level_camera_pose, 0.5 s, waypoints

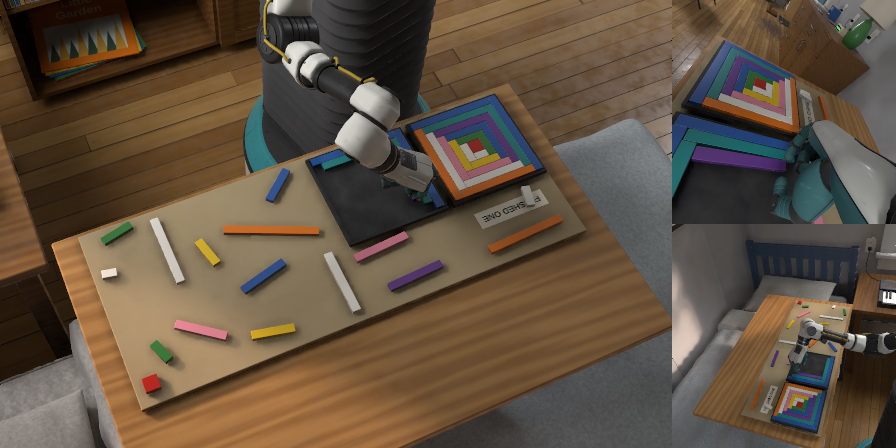R 201 1511 983, -1 100 6, 100 1 7, 12, tips 17 28 106, 17 66 107, 6 43 74, -10 40 66, -21 39 60. Base. Camera 1563, 4 86 51, 100 -4 0
R550878496499600506600501507012t500500500i500500500m500500500r500500500l500500500 B500500500

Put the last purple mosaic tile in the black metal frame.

R553877472501600503585501447013i499501500m499501499l500499500
